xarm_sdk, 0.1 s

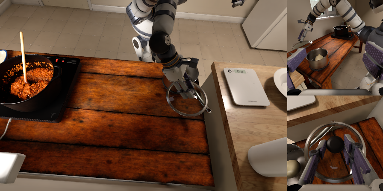R 526 -366 211, 61 27 -75, 41 -91 1, 39. L 308 112 321, -21 -98 -7, -97 21 -7, 120. Camera 624 -725 696, -35 36 -87, 66 75 5
right.set_servo_cartesian([525.9, -365.9, 211.0, 179.5, -41.6, 24.8])
right.set_gripper_position(276)
left.set_servo_cartesian([307.7, 112.3, 320.5, -132.9, -84.2, -149.3])
left.set_gripper_position(850)

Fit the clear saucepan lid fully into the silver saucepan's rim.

right.set_servo_cartesian([490.7, -327.4, 209.2, 180.2, -41.5, 34.9])
right.set_gripper_position(208)
left.set_servo_cartesian([307.6, 112.5, 320.5, -133.1, -84.1, -148.9])
